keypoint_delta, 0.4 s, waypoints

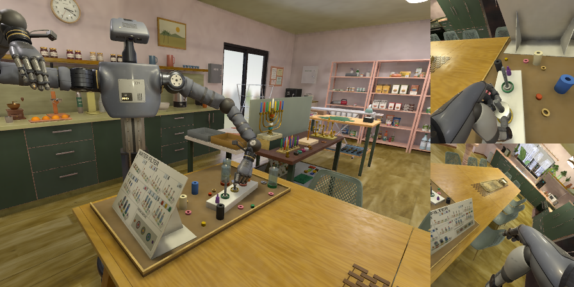R -570 36 763, -1 100 0, 78 0 -62, 96, tips 15 -12 123, 21 106 124, 4 106 125, -13 107 122, -28 104 102. L 116 510 1092, -37 92 15, 16 -10 98, 19, tips 16 -23 106, 17 -70 107, 6 -44 68, -10 -42 60, -21 -40 54. Base. Camera 1361, 1 27 96, 100 -3 0

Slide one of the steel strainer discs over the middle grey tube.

R500500500 L500532500500501495501500504t500498499i500503499m500500500r500500500l500500499
